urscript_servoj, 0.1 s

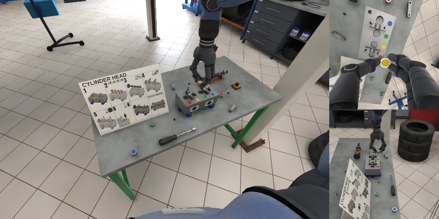R joints -49 137 43 115 -66 22 -52, 682 -322 1068, -6 -2 -100, -90 -43 6, 19, tips 0 -20 176, 15 19 178, -15 22 178. Torso joints 725. Base. Head -12 49. Camera 133 -22 1537, 64 -13 -76, -21 -98 0
servoj([-0.8556, 2.3979, 0.7556, 2.0031, -1.1496, 0.3832, -0.9061])
rq_move(224)
set_thumb([0.000, -0.020, 0.176])
set_index([0.015, 0.019, 0.178])
set_middle([-0.015, 0.022, 0.178])
set_torso([0.725])
set_base([0.000, 0.000, 0.0000])
set_head([-0.2087, 0.8546])

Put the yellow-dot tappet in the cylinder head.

servoj([-0.9424, 2.4260, 0.7368, 1.9259, -1.0896, 0.3274, -0.9360])
rq_move(249)
set_thumb([0.000, -0.009, 0.172])
set_index([0.015, 0.014, 0.177])
set_middle([-0.015, 0.011, 0.174])
set_base([0.000, 0.000, 0.0003])
